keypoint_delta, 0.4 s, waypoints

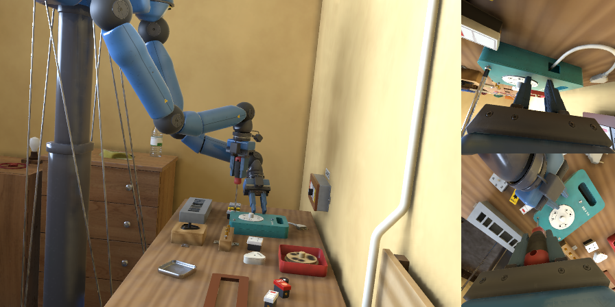R 54 303 1694, -1 100 -1, 80 0 -59, 33. L 142 429 1691, 12 70 -70, 99 0 17, 29. Base. Camera 489, 1 14 99, 100 -9 0

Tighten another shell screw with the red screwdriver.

R500498500526501480474501520 L500502500499501499499501500 B500500500
